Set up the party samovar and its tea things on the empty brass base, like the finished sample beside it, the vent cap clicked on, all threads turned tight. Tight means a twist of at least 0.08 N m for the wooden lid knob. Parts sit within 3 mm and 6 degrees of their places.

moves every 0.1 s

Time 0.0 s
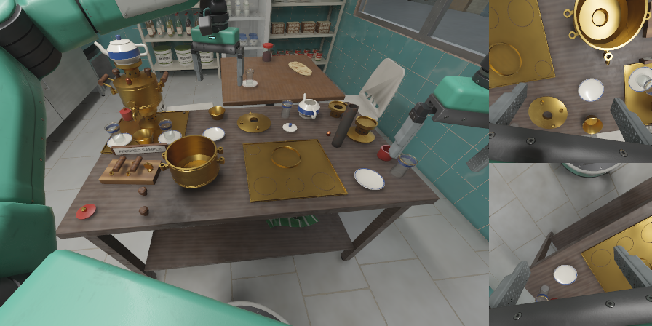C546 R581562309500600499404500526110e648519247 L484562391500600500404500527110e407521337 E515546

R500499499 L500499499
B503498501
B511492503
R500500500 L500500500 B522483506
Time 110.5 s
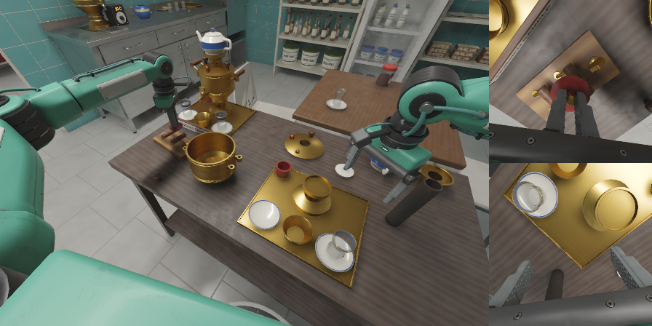C546 R573593321501600498457502590102e645531265 L437612412500600499499499400012e383558332 E515546

L559499518501511500500e546500529
R500500498 L560498512501512500500e546500525
L562498505500513500500e545501521
L562498497500512500500e541501517
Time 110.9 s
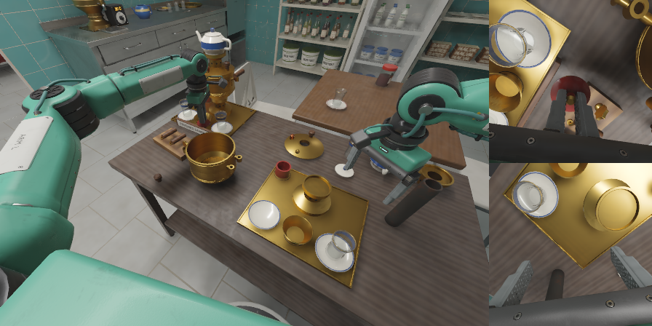C546 R573594321501600498457502590102e645531265 L464612416500600499481499402012e402558343 E515546

L561498489500512500500e537501514
L559498481501512499500e532501511
L556499474500512499500e527502508
L554499467500512500500e525501506
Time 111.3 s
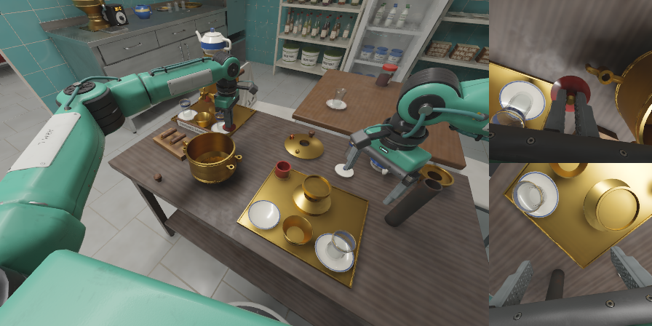C546 R573594321501600498457502590102e645531265 L490612407500600500463500407012e415558347 E515546

L551498463500511500500e522501505
L549498461500511500500e523501505
L548499460500511499500e525502505
L548499459500511499500e528502505
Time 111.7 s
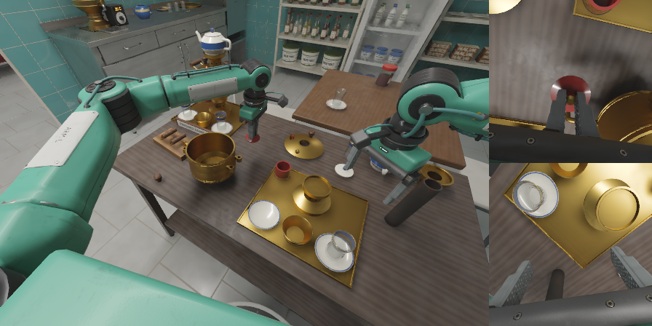C546 R573594321501600498457502590102e645531265 L511612389500600500448500415012e425558349 E515546

L548498460499510500500e532501504
L549498460499510500500e536501503
L545501462500510500500e535501502
L535508470500508500500
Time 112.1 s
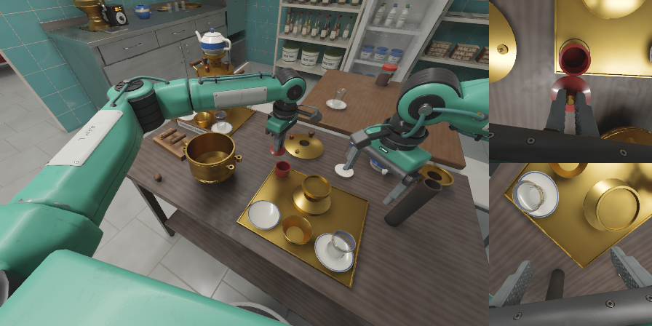C546 R573594321501600498457502590102e645531265 L532612372499600500435499424012e439558351 E515546

L523514480500506499500
L510516490
L502513496
L499506499500500500500
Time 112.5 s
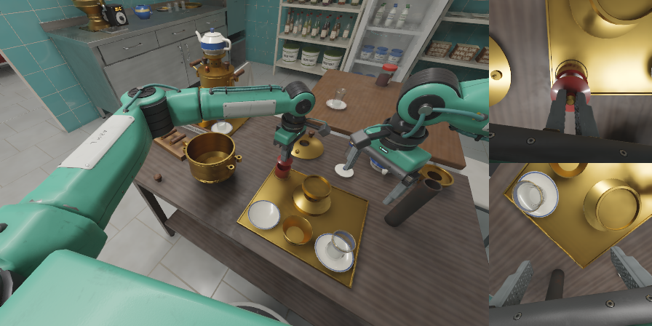C546 R573594321501600498457502590102e645531265 L536619369500600500432500426012e444562350 E515546

L499501499
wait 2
L499499500
hold
R498499500 L498499500
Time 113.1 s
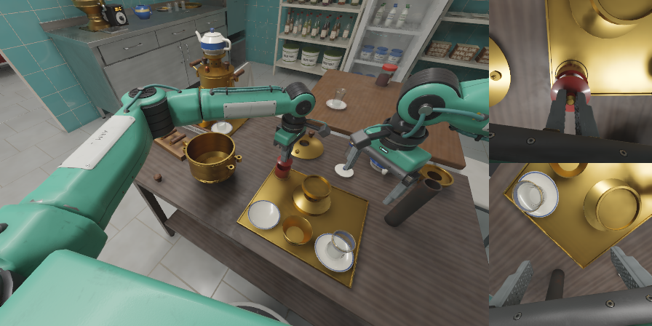C546 R573594321501600498457502590102e645531265 L536619369500600500432500426012e444562350 E515546

L497499500
hold
L499499500
R499499499
hold
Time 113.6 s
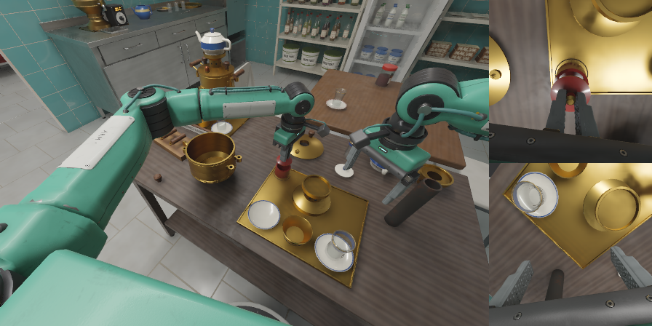C546 R572594321501600498457502590102e644531265 L536619369500600500432500426012e444562350 E515546

L499501499
L500505498501500500500
L500509498
L500512498501500500500
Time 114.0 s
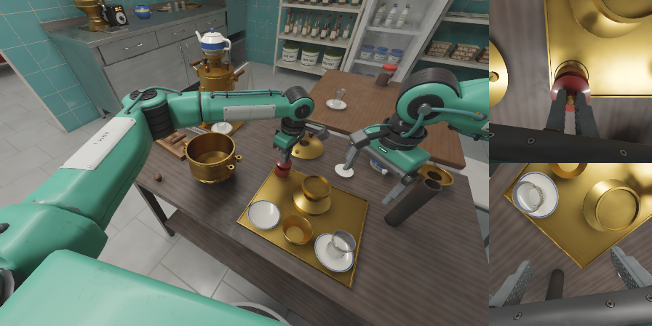C546 R572594321501600498457502590102e644531265 L536622369499600501432500426012e444563350 E515546

L500512499501500500500
L499509499
L499505499
hold
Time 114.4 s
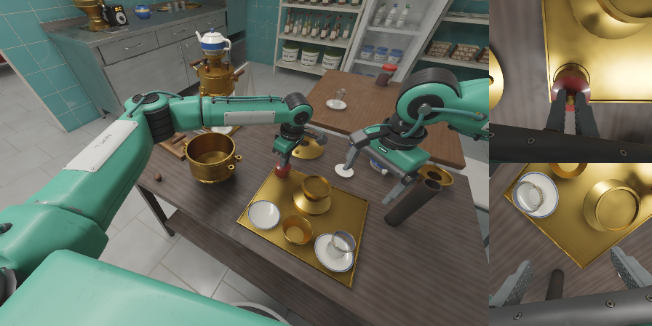C546 R572594321501600498457502590102e645531265 L536626369499600502432501426012e444566350 E515546

hold
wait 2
L500501498
hold
L501501498
